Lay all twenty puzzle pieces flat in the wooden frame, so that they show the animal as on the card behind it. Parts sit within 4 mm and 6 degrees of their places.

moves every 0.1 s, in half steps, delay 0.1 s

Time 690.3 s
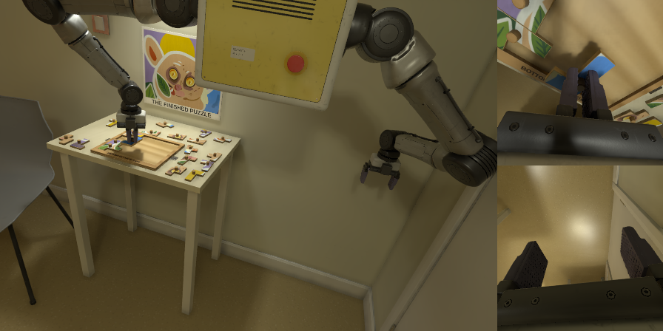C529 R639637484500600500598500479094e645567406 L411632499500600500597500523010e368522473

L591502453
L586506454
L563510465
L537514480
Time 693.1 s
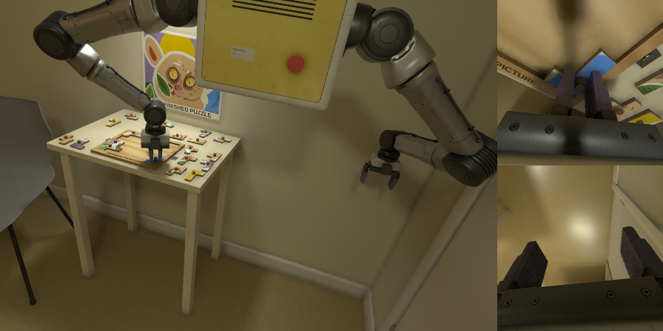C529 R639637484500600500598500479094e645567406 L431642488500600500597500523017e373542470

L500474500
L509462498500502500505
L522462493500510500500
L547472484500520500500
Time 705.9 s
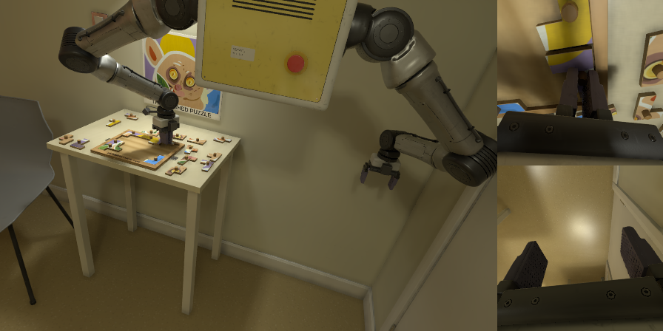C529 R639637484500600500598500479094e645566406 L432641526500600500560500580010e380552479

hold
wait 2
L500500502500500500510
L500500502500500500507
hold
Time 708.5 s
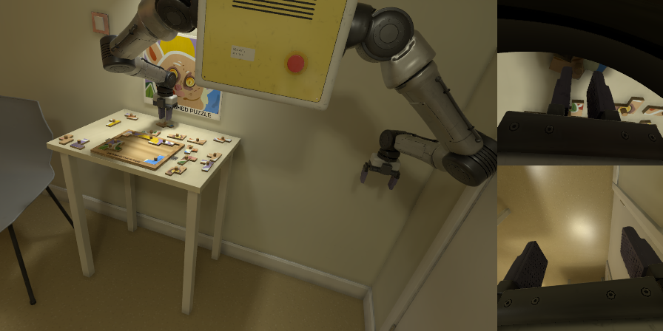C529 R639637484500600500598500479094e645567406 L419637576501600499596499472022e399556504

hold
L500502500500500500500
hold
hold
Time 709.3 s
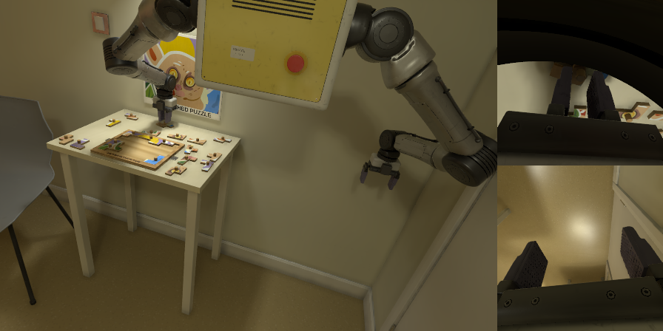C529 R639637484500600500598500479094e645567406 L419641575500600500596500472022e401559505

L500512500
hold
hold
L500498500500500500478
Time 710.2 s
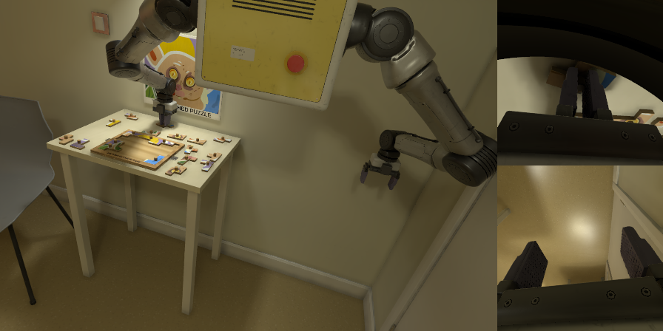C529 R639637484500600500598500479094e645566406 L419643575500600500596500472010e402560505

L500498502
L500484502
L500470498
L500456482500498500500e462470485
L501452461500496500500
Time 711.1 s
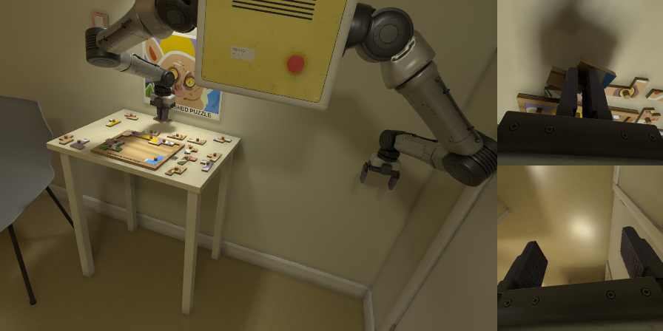C529 R639637484500600500598500479094e645567406 L419632559499600500597501477010e385549492

L501500398500490500500
L501500398498490500500
L501502398498490500500
L501502398498492500500
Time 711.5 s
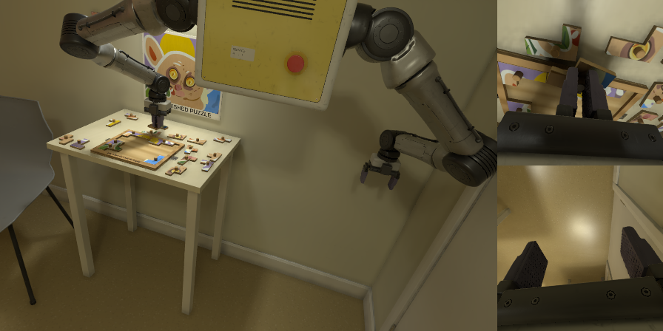C529 R639637484500600500598500479094e645567406 L419632537500600501599501484010e376540482

L503500398498492500500
L502500400500490500500
L500500400500490498500
L501502398498492498500
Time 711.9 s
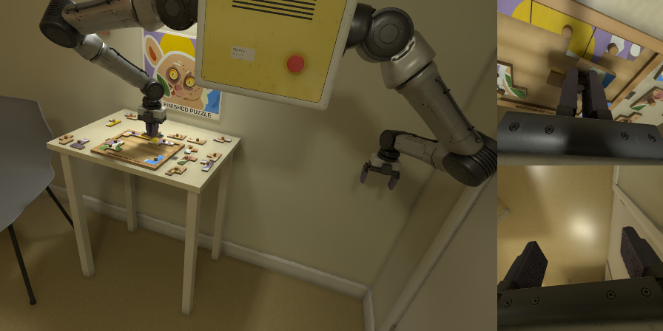C529 R639637484500600500598500479094e645567406 L420632515500600501600501491010e371531476

L501504398498492500500
L502506404500492500500
L502510431500494500500
L501514459500496500500
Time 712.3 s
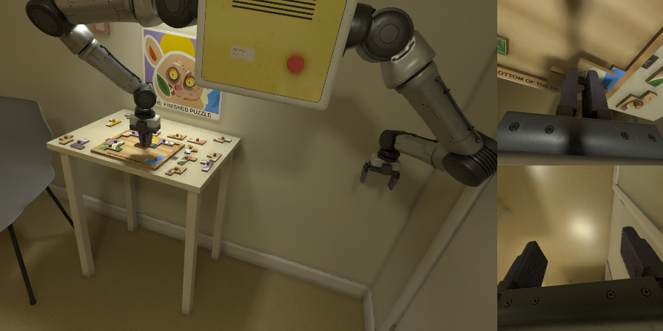C529 R639637484500600500598500479094e645567406 L420633494500600500600500497010e369526472

L500520484
L499524496
L500520500
L500510500
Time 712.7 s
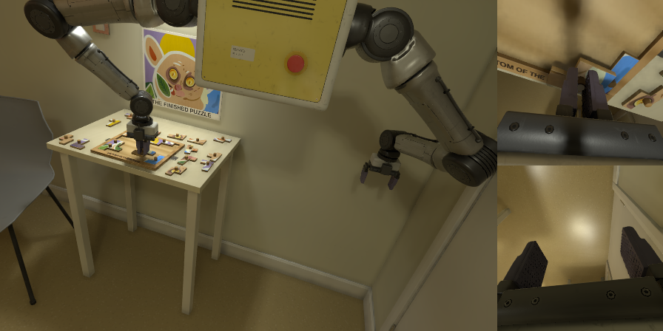C529 R639637484500600500598500479094e645567406 L420637490500600500600500498010e370530471

hold
hold
L500506498
L500512498
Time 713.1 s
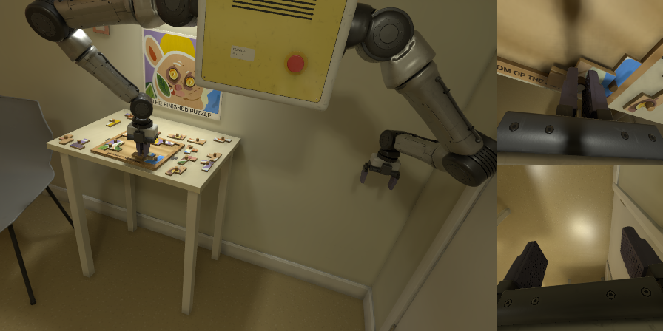C529 R639637484500600500598500479094e645567406 L420639490500600500600500498010e370531471

L502516498
L500516500
L500510498
L503506495
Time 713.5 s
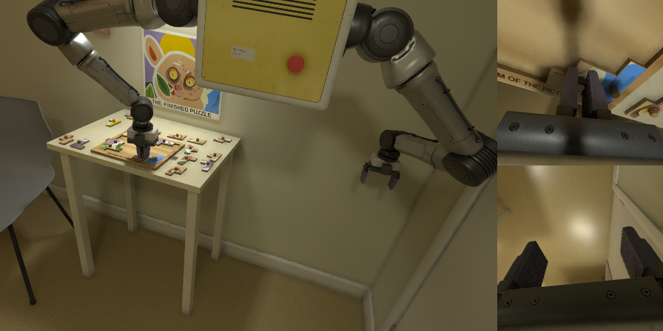C529 R639637484500600500598500479094e645567406 L420642490500600500600500498010e370533471

hold
hold
hold
L500502498500498500510
L500502498500498500507
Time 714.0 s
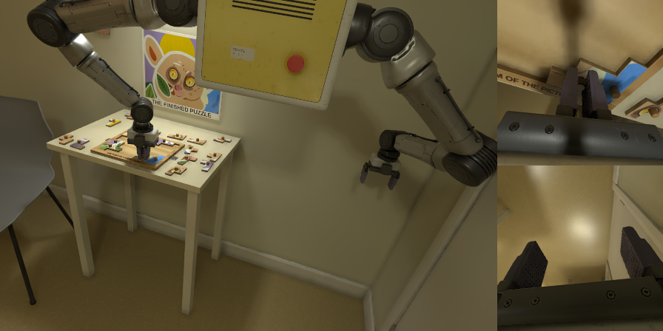C529 R639637484500600500598500479094e645567406 L420642490500600500600500498010e370534471

hold
hold
hold
hold
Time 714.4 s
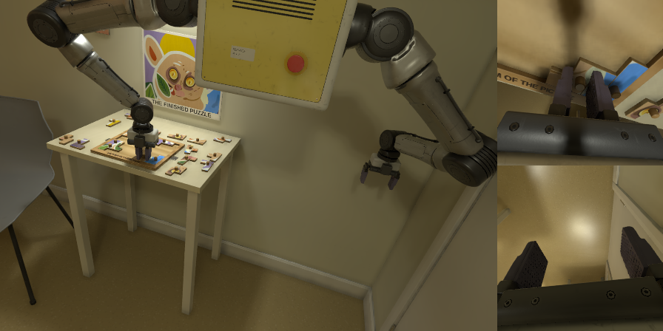C529 R639637484500600500598500479094e645567406 L420642489500600500600500499017e371534471

L500490500
L500474500
L498462510500502500505
L494460525
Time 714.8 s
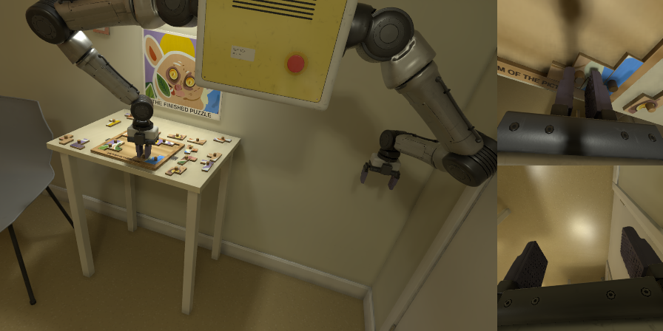C529 R639637484500600500598500479094e645567406 L420637490500600500600500498017e370530471

L493470548500504500500
L489484573500508500500
L486492589498508500500
L484496595500508500500
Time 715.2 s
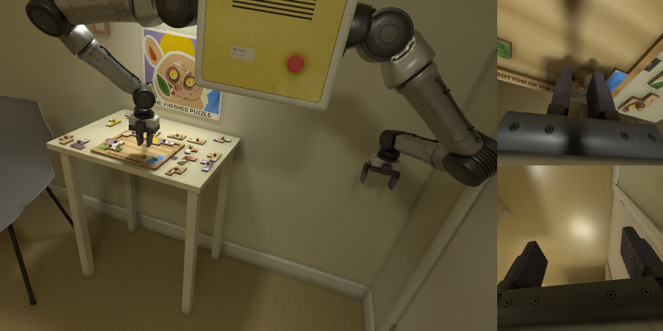C529 R639637484500600500598500479094e645567406 L418633505500600500600500494022e370528474

L485500593500508500500
L485502593500508500500e513526524
L485500593500508500500
L485498593502508500500
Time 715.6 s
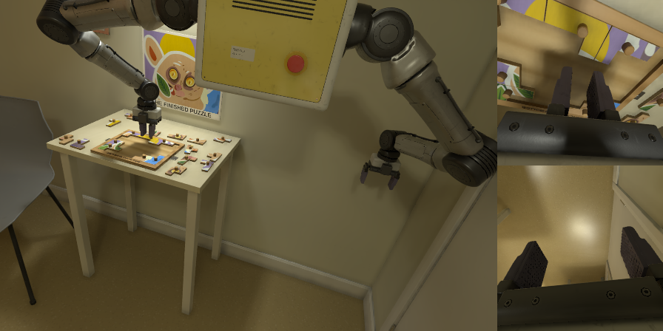C529 R639637484500600500598500479094e645567406 L414633525500600500599500488022e373534479

L485502593502508500500
L485508591500508500500
L488514577500508500500
L492520552
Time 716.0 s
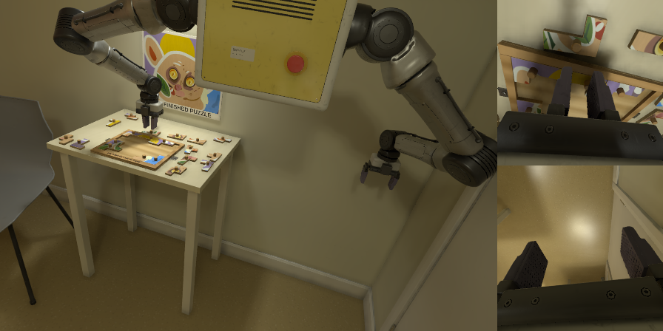C529 R639637484500600500598500479094e645567406 L411634544501600500598499481022e378542485

L496518526
L498510508
hold
hold
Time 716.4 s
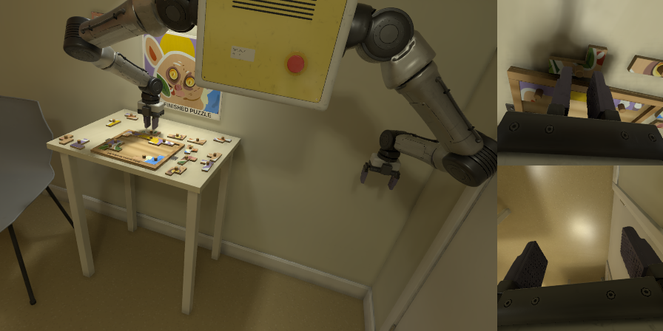C529 R639637484500600500598500479094e645567406 L411637548500600500598500481022e380545487

L498500498500502500500
hold
L500500500
L500508500
L500524500
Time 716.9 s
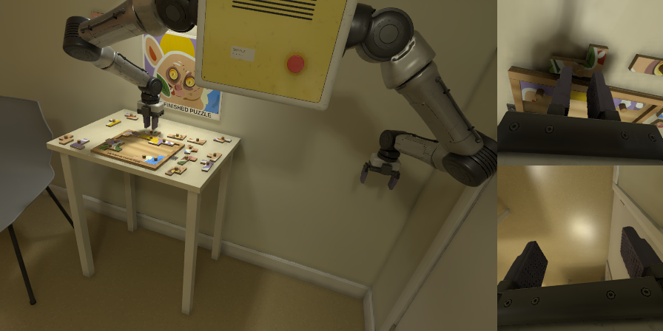C529 R639637484500600500598500479094e645567406 L411637547500600500598500480022e380546487

L500532500
L502528500
L502516500
L498506500
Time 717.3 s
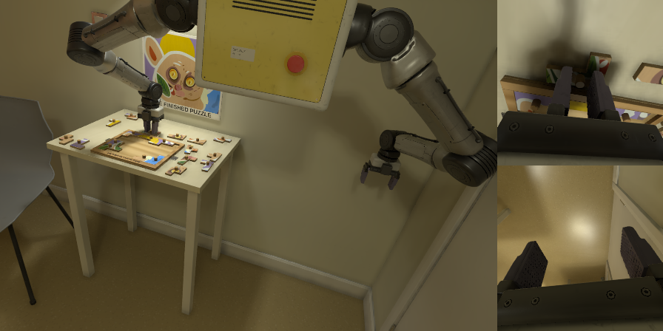C529 R639637484500600500598500479094e645567406 L411643547501600500598499480022e382549487

hold
hold
L500500500500500500478
hold
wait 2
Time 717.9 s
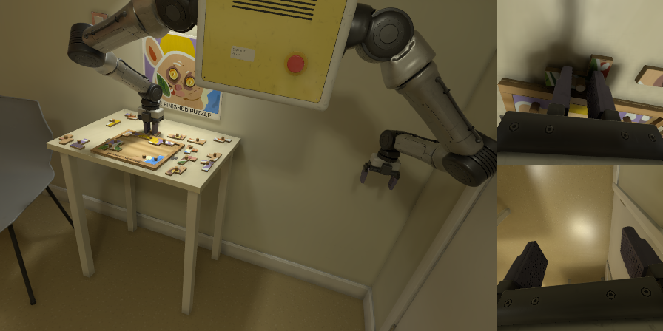C529 R639637484500600500598500479094e645567406 L411643547500600500598500480022e382549487

hold
hold
hold
hold
L500492500
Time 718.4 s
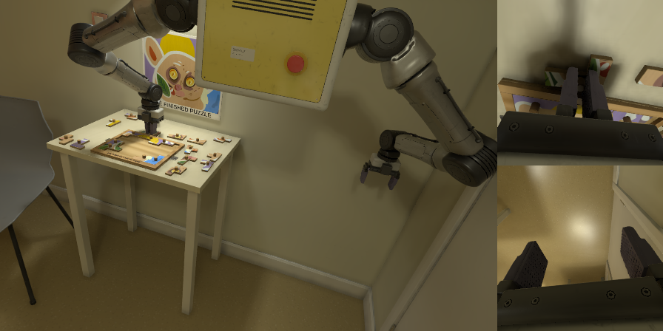C529 R639637484500600500598500479094e645567406 L411643547500600500598500480010e382549487

L500476500
L496462491
L489452475
L481458448500502500500
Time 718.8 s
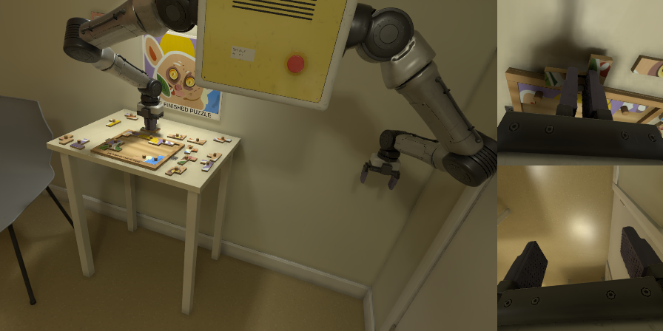C529 R639637484500600500598500479094e645567406 L410636545500600500598500480010e378543485

L473474422500506500500
L467490404500506500500
L464498399500506500500
L464500399498506500500
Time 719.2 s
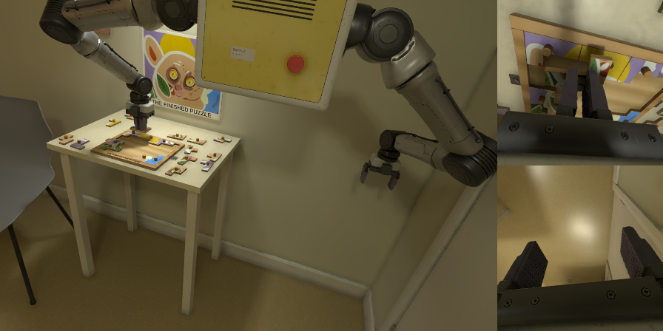C529 R639637484500600500598500479094e645567406 L403632526500600501597501476010e371529477

L464500399498506500500
L464500399500506500500
L466504400500506500500
L472508418498506500500
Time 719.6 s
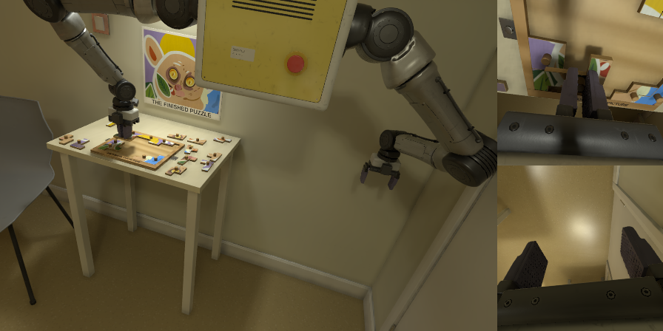C529 R639637484500600500598500479094e645567406 L395632504500600501596500472010e368516473

L480512446
L490516473500502500500
L496524491
L500524498
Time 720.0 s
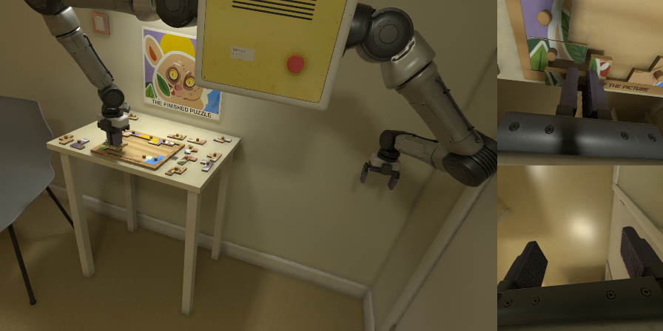C529 R639637484500600500598500479094e645567406 L392636496500600500595500470010e368516472

L500514500
L500506500
hold
hold
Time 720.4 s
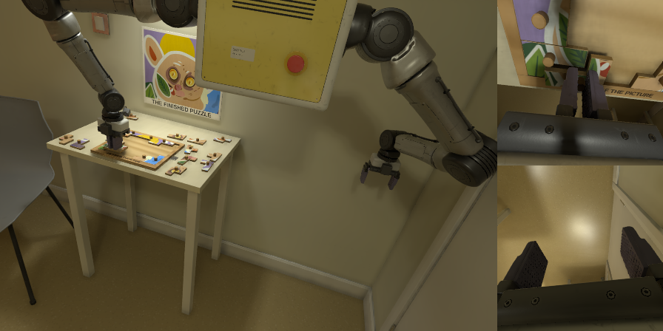C529 R639637484500600500598500479094e645567406 L392638496500600500595500470010e368518472

hold
L500504500
L500510500
L500514500
L500516500
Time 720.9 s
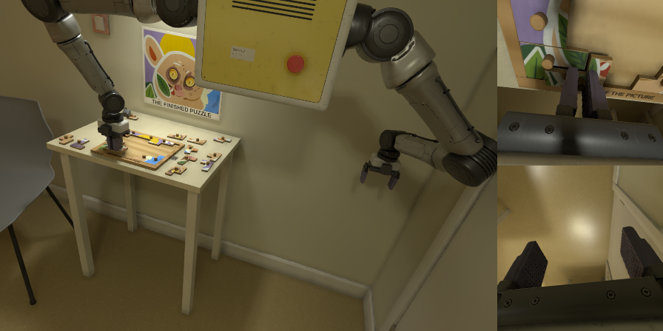C529 R639637484500600500598500479094e645567406 L392640496500600500595500470010e368520472

L498512500
L496506501
L496502501
hold
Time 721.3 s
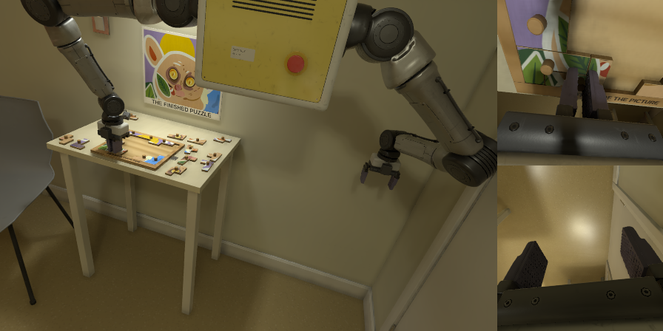C529 R639637484500600500598500479094e645567406 L392642496500600500595500470010e368521472

hold
L498500500500500500510
L498500500500500500507
hold
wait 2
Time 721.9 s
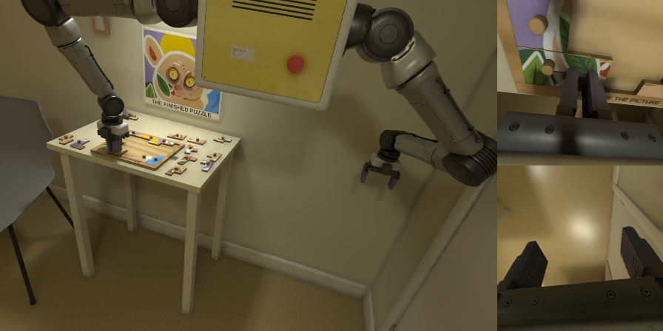C529 R639637484500600500598500479094e645567406 L392642496500600500595500470017e368521472

hold
L502498500
L502482500
L498466502500498500505
L485462505500490500500
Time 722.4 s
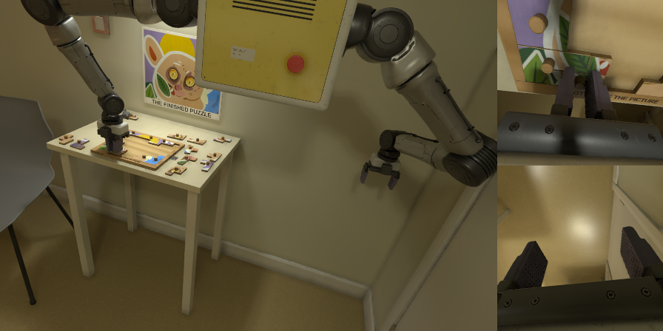C529 R639637484500600500598500479094e645567406 L392639496500600500595500470017e368517472

L469466509500476500500
L447476517500458500500
L425488522500442500500
L417496524500436500500
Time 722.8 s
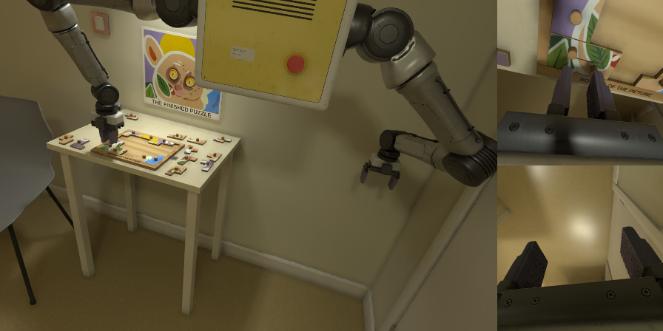C529 R639637484500600500598500479094e645567406 L383633499500600500600500493022e368510472

L417498524500434500500
L417500524500434500500
L417500524500434500500
L418500524500436500500
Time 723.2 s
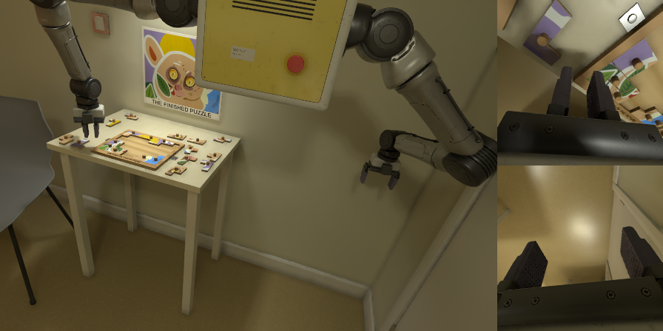C529 R639637484500600500598500479094e645567406 L364633504500600500591500542022e368512472

L418500524500436500500
L417504524502434500500
L421510523500436500500
L443518516500454502500
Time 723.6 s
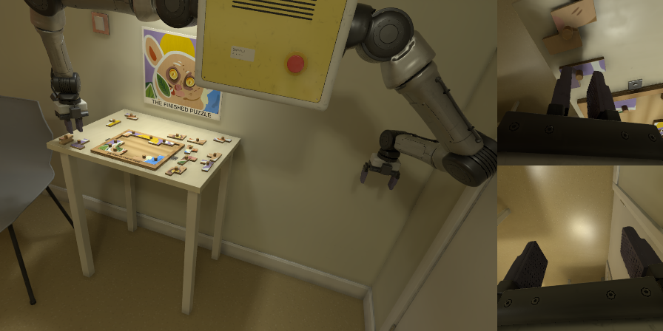C529 R639637484500600500598500479094e645567406 L346633509500600500560500580022e368519473

L467522509500474502500
L487516503500488500500
L496506501
hold
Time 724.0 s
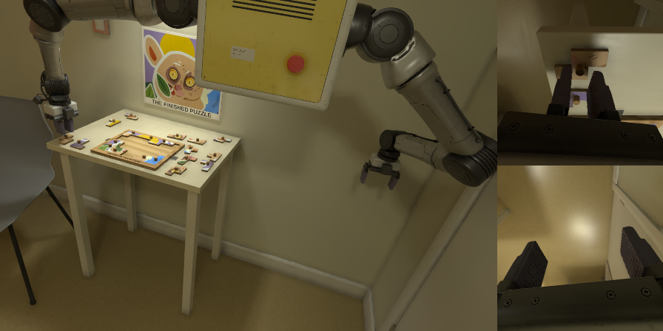C529 R639637484500600500598500479094e645567406 L340637511501600500544500590022e369524473

hold
L500516500
L500530500
L502532498
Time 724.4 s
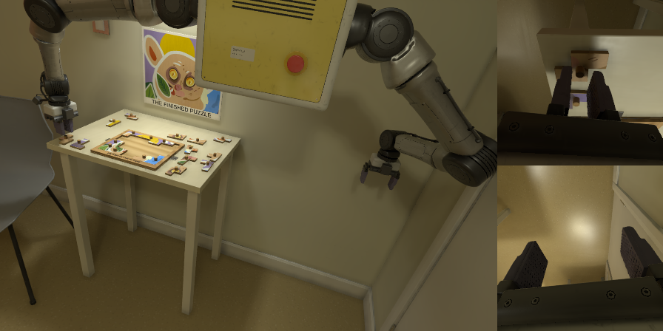C529 R639637484500600500598500479094e645567406 L339639511501600500544500590022e370528473

L500522498500500502478
L498512500
hold
L500500500
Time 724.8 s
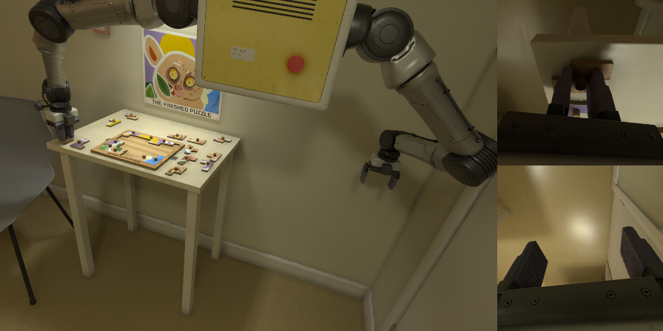C529 R639637484500600500598500479094e645567406 L340643511500600500544500590022e370531473

hold
hold
hold
hold
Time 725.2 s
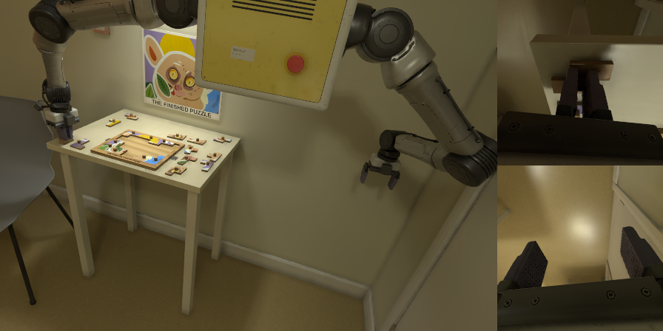C529 R639637484500600500598500479094e645567406 L340643511500600500544501590010e370531473

L500498500
L500484500
L502468498500502500500
L517456496500512498500
L541452491500526498500
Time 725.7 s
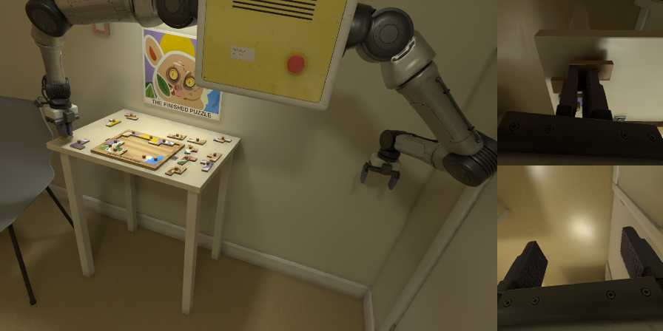C529 R639637484500600500598500479094e645567406 L341637510500600500548500588010e369524473

L574466482500548500500
L600484476500564500500
L613494473500570498500
L613498473498572498500
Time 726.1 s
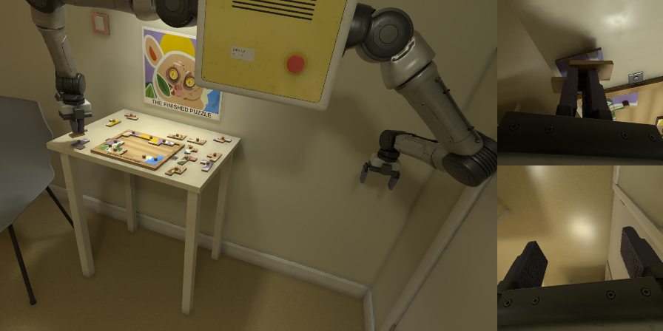C529 R639637484500600500598500479094e645567406 L361632506500600500580500560010e368511473

L611500472498572500500
L611502474500572500500
L613502473500572498500
L611502472500572498500
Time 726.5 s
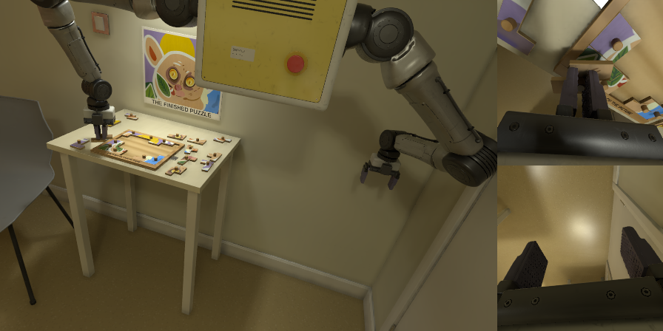C529 R639637484500600500598500479094e645567406 L385632500500600500600500509010e368511473

L611502472500572500500
L604504475500570500500
L578510483500552500500
L545516490500530500500
